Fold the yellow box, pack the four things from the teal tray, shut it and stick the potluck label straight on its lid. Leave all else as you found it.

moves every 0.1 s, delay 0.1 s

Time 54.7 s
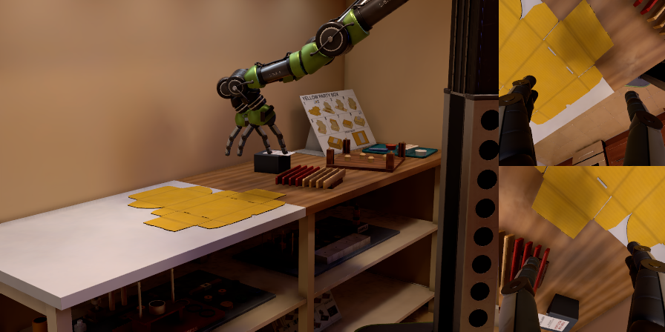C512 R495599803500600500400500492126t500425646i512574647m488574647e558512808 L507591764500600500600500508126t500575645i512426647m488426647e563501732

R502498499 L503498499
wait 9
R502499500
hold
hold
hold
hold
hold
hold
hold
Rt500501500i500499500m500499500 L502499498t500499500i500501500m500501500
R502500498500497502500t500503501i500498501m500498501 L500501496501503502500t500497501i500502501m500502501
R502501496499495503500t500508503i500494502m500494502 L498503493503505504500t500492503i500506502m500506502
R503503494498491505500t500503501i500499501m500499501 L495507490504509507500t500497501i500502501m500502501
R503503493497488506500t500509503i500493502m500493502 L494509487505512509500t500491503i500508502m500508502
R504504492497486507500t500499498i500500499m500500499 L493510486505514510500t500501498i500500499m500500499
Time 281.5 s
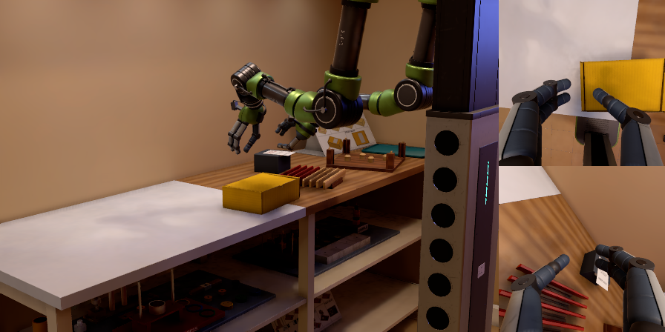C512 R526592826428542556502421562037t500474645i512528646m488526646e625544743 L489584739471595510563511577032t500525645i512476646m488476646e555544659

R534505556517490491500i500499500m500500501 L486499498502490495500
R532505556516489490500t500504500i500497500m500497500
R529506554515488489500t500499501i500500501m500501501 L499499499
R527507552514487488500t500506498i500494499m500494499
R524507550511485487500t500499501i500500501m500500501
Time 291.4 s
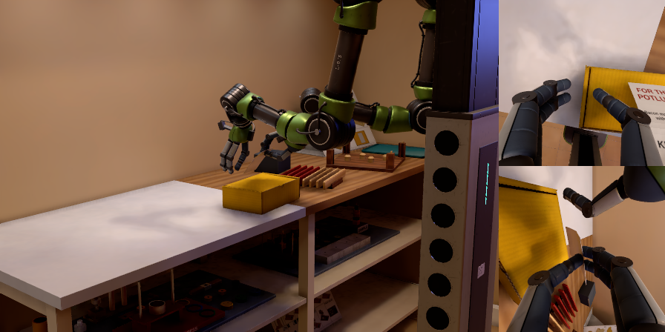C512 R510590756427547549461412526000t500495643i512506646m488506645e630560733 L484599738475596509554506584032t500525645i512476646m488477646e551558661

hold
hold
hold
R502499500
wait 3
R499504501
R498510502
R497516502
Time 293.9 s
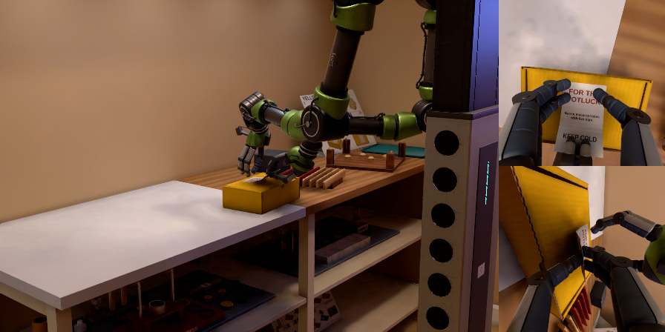C512 R515608753426547549461412526000t500495644i512505646m488506645e635560733 L497609765475597509554506584032t500525645i512476646m488477646e549555673

L501508499
hold
hold
Rt500515493i500481490m500483491 Lm500500501
Rt500505498i500493497m500494497
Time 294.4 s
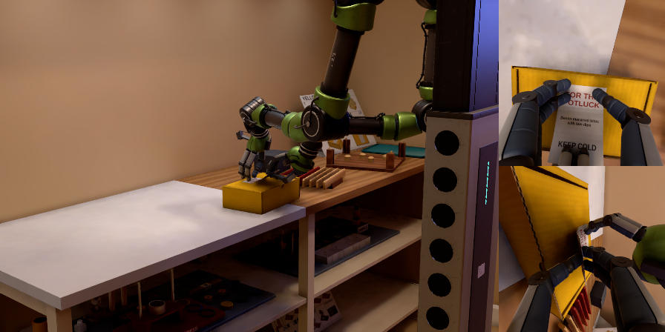C512 R515608753426547549461412526000t500495644i512505646m488506645e635560733 L497612765475596510554505584031t500524645i512476646m488476646e549555673

Rt500499500i500501500m500501500
Rt500498500i500502500m500502500
hold
Lt500502501
Rt500498500i500502500m500502500
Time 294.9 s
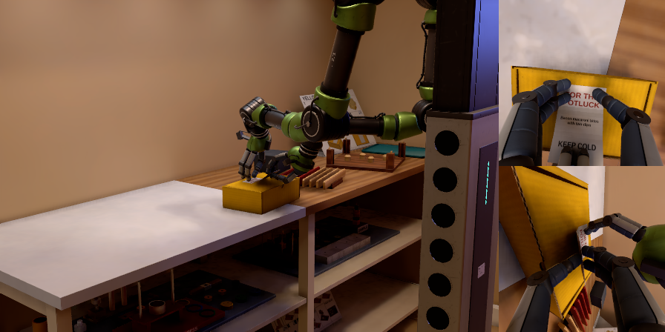C512 R515608753426547549461412526000t500492644i512507647m488508646e635560733 L497612765475596510554505584031t500524645i512476646m488477646e549555673

Rt500497500
hold
Lt500502501
Rt500497500i500504500m500502500 Lm500499500
Rt500495501i500504500m500503501
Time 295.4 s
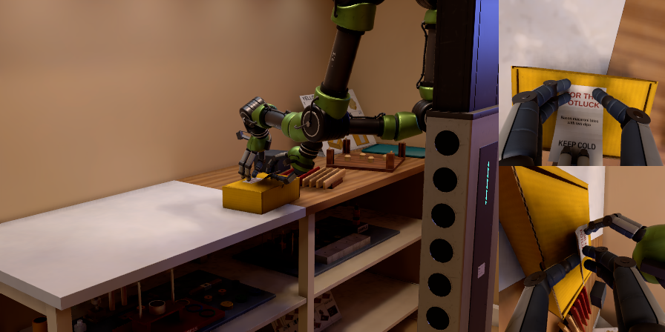C512 R515608753426547549461412526003t500489644i512509647m488510646e635560733 L497612765475596510554505584031t500524645i512476646m488477647e549555673

Rt500494501i500504500m500503501 Lt500503501
Rt500494501m500503501 Lm500499501
R501500499t500495501i500502500m500503500
R505500497t500496501
R509500494t500496500i500503500m500504500
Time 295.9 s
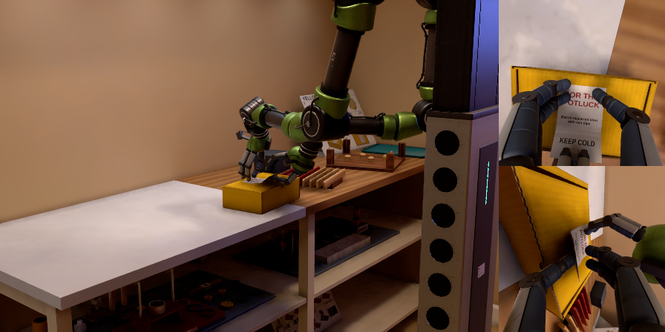C512 R515608753426547549461412526014t500482645i512514647m488513647e635560733 L497612765475596510554505584031t500524645i512476646m488476647e549555673

R516500490t500497500m500503500
R521500488500501500500t500498500i500505500m500505500 Lt500504502
R526498493499503499500t500500499
R529496501498506498500t500498500i500505500m500505500 L501504498t500504501
R530493509497509497500i500504500 L504504496m500498500
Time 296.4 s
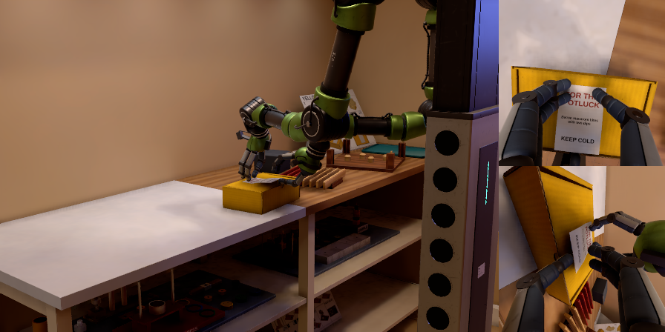C512 R522608750427547550461412527023t500478646i512518647m488518646e641560734 L497611765475596510554505584031t500524646i512476646m488476647e549555673

R531491514497510496500t500496500i500505500m500505500 L508504493
R531491516497511496500i500504500 L515504489t500504501
R531490516497511496500t500496500i500504500m500504500 L520505485
R530490517497511497500t500496500i500504500m500504500 L523505483
R528489518497511497500t500496500i500504500m500504500 L523505483
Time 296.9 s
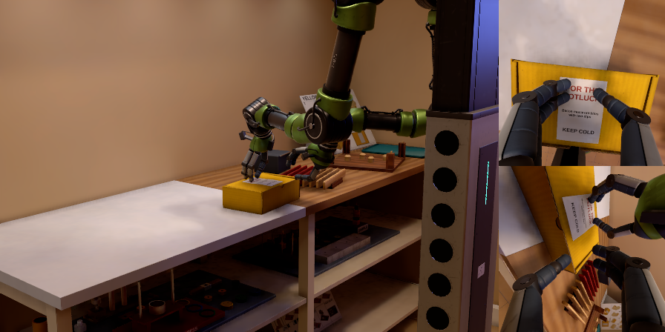C512 R535605755437553557461415536033t500474645i512524647m488524647e649559734 L500612763475596510554505584033t500526646i512476646m488475647e551556670

R525489521497511497500t500496500i500505500m500505500 L523505483m500500501
R521488523497511496500t500496500m500504500 L523505483t500501500
R518488525496510497500t500496500i500505500m500505500 L523505483m500501500
R516487527496510497500t500496500 L523504483t500501500
R515487528496509498500t500495500i500505500m500505500 L520504485t500501500m500501499
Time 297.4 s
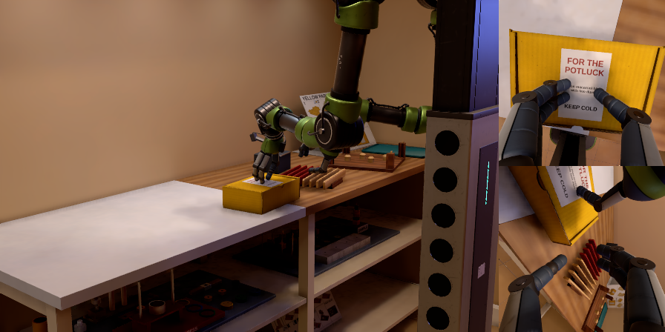C512 R545600765449559562463419546045t500469645i512530647m488530647e653558732 L509612757475596511554505584034t500526646i512476646m488475647e557559662

R513486529497509497500 L516502487
R513487529497509497500t500495500i500505500m500505500 L511496491
R512486530497510497500i500504500m500504500 L506488493t500503500i500498500m500497500
R512486529496510498500t500495500i500506500m500505500 L500477491499500501500
R513486529496510498500i500504500 L496470485500500502500t500503500i500495500m500495500
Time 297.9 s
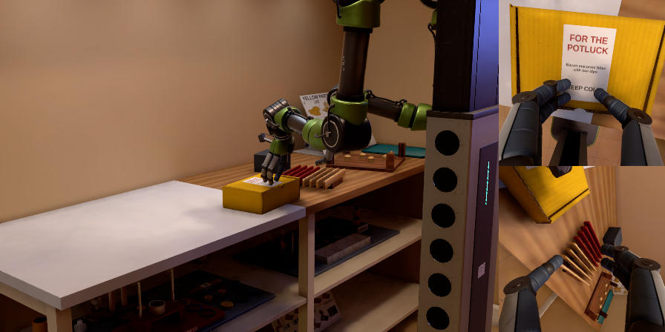C512 R551595777460565565467424556057t500462645i512536647m488536647e650559729 L515611753475596510554505584035t500527646i512475646m488476646e561560657

R513486529496510498500t500495500i500505500m500506500 L491472475501500503500
R513486528497509497500m500504500 L487478467502500503500t500503500i500495500m500495500
R511488525497508498500t500496500i500504500m500505500 L483483463503500504500t500503500i500496500m500496500
R509490519498507498500i500503500m500503500 L482486462503500504500t500504500i500496500m500496500
R505494512 L482486461503500504500t500504500i500496500m500496500
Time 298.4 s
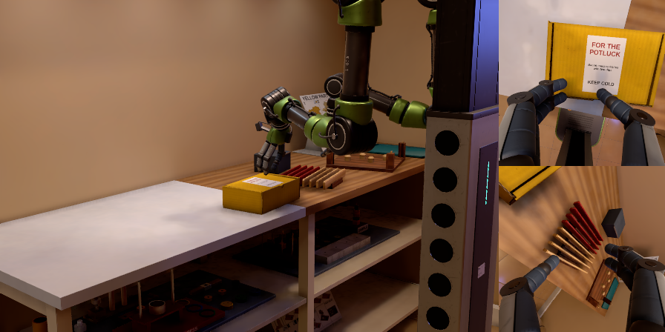C512 R556589790471570566472428564068t500457645i512542647m488542647e644560729 L511601743472595512554506584045t500531646i512470646m488470646e564560650

R503497505 L483487461502500504500t500504500i500496500m500496500
L483486461502500505500t500505500i500495500m500495500
L483486461502500505500
L483486461503500505500t500505500i500495500m500495500
L482487461503500504500
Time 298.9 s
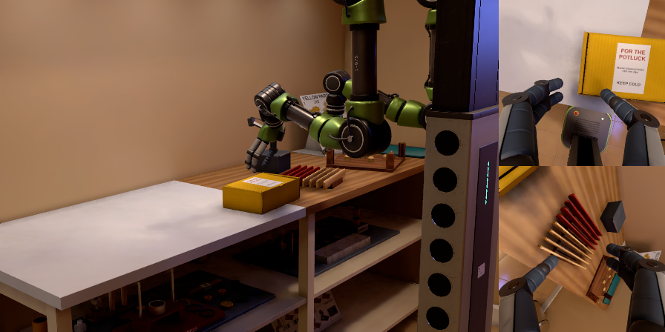C512 R558588793474571566474429566072t500455645i512544647m488544647e642560730 L503595727466593516554505584056t500537646i512464646m488464646e571560642

L482487462503500504500t500506500i500494500m500494500
L483487463502499504500t500504500i500496500m500496500
L485488468501499504500t500504500i500495500m500495500
L489490474501499503500
L493494483t500502500
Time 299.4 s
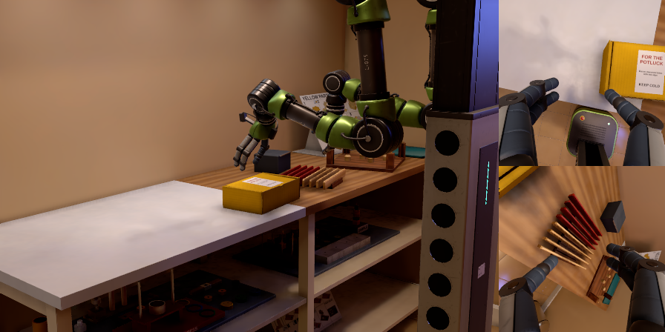C512 R558588793474571566474429566072t500455645i512544647m488544647e641560730 L496589711461590520553505584069t500544646i512458646m488458646e578559639

hold
L500499497500500501500
hold
hold
hold
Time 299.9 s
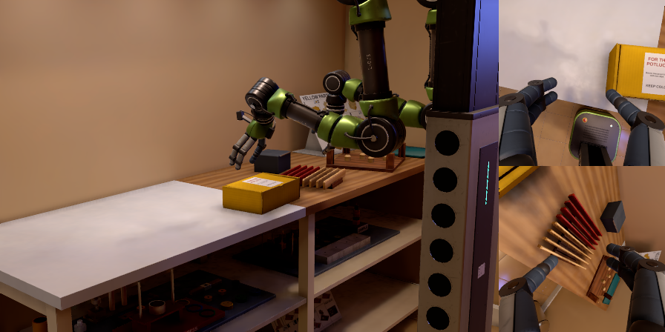C512 R558588793474571566474429566072t500455645i512544647m488544647e641560730 L494588707459589520553505585072t500545646i512456646m488456646e580558640

hold
hold
L502499499
hold
hold
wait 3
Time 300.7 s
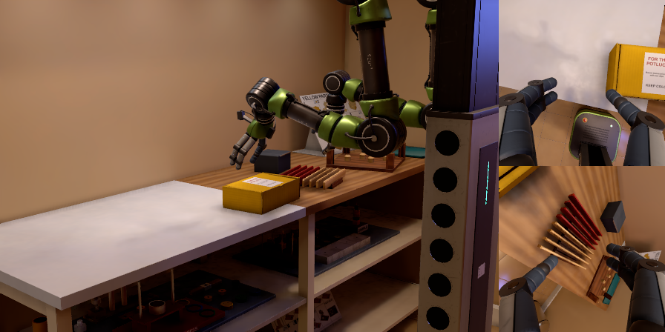C512 R558588793474571566474429566072t500455645i512544647m488544647e641560730 L494588707459589520553505585072t500545646i512456646m488456646e580558640

hold
hold
hold
hold
hold
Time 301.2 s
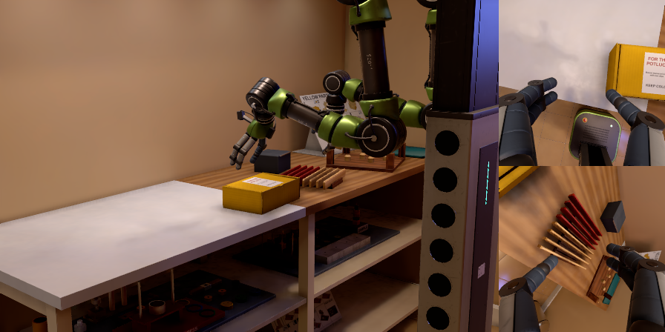C512 R558588793474571566474429566072t500455645i512544647m488544647e641560730 L494588707459589520553505585072t500545646i512456646m488456646e580558640

done
